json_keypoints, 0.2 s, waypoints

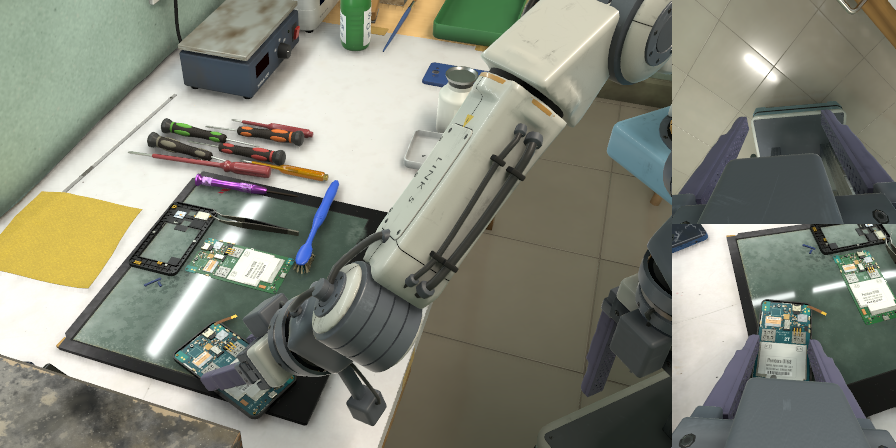R 868 -207 783, 28 -60 -74, -91 -42 0, 53. L 615 55 863, 0 0 -100, 0 -100 0, 80. Camera 977 269 1382, -32 -68 -66, -90 43 -1
{"right": {"points": [834.2, -134.2, 872.7, 901.4, -191.1, 783.4, 834.9, -222.3, 783.4]}, "left": {"points": [615.1, 54.7, 982.8, 615.1, 4.7, 862.8, 615.1, 104.7, 862.8]}}

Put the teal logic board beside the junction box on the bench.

{"right": {"points": [834.6, -135.3, 876.9, 900.8, -192.3, 787.3, 836.2, -222.6, 787.2]}, "left": {"points": [615.2, 54.7, 982.7, 615.2, 4.7, 862.7, 615.2, 104.7, 862.7]}}
